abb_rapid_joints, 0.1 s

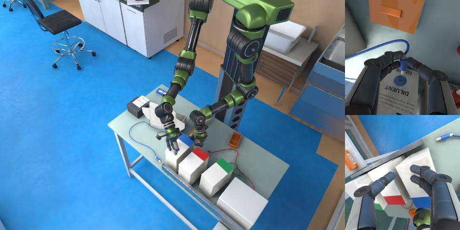R joints -47 35 55 51 -53 113, 481 354 1075, 2 34 -94, 9 -94 -34, 30, tips 0 -24 145, 12 23 147, -12 23 146. L joints 6 -25 108 -24 -88 -67, 301 257 913, 17 -21 -96, -40 88 -27, 7, tips 0 16 143, 12 -6 146, -12 -10 146. Torso joints 841. Base. Camera 738 992 2206, -23 -60 -77, -93 37 0
T_ROB_R: MoveAbsJ [-47.1,35.2,55.0,50.6,-53.0,113.2], vmax, fine, tool0;
T_ROB_R: g_MoveTo 30.0;
T_ROB_R: Set_thumb [0.0,-23.7,145.2];
T_ROB_R: Set_index [11.5,23.4,146.8];
T_ROB_R: Set_middle [-11.5,23.2,146.4];
T_ROB_L: MoveAbsJ [5.8,-25.1,108.0,-24.3,-88.2,-67.5], vmax, fine, tool0;
T_ROB_L: g_MoveTo 6.8;
T_ROB_L: Set_thumb [0.0,15.6,142.8];
T_ROB_L: Set_index [11.5,-6.4,145.6];
T_ROB_L: Set_middle [-11.5,-10.2,145.6];
Set_torso [840.9];
Set_base [0.0,0.0,0.0];

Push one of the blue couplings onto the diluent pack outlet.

T_ROB_R: MoveAbsJ [-47.0,35.2,54.7,50.8,-52.8,112.9], vmax, fine, tool0;
T_ROB_R: g_MoveTo 29.9;
T_ROB_R: Set_thumb [0.0,-24.0,145.3];
T_ROB_R: Set_index [11.5,23.6,146.9];
T_ROB_R: Set_middle [-11.5,23.8,147.1];
T_ROB_L: MoveAbsJ [5.8,-24.9,107.9,-24.4,-88.3,-67.8], vmax, fine, tool0;
T_ROB_L: g_MoveTo 0.0;
T_ROB_L: Set_thumb [0.0,-5.9,132.4];
T_ROB_L: Set_index [11.5,11.8,136.0];
T_ROB_L: Set_middle [-11.5,7.9,136.9];
Set_base [0.0,-0.1,0.0];
